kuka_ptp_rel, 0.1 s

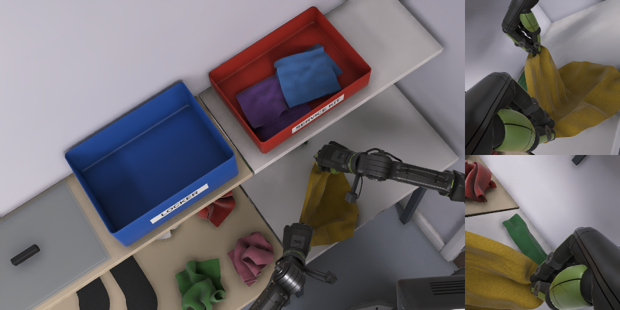R joints 38 36 -45 102 33 -56 22, 558 -124 135, 22 9 -97, 87 43 24, 0, tips 14 40 124, 20 49 125, 4 50 125, -12 47 121, -27 49 109. L joints 51 46 -76 124 30 -49 39, 417 42 134, 17 -17 -97, -68 70 -24, 0, tips 14 -39 126, 20 -50 125, 4 -51 126, -13 -47 122, -28 -49 110. Torso joints 467. Base. Camera 51 321 1932, 36 -13 -92, -55 -83 -10

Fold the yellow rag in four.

; hold
